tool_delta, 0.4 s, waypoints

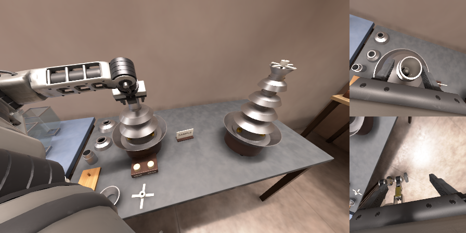R 444 212 48, 0 100 0, 85 0 -52, 110. L -184 262 452, -21 77 60, 95 1 32, 68. Base. Head 31 38. Camera 573, 0 61 79, 100 0 0

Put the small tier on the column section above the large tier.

R500500500 L501500500500500500500 B500500500
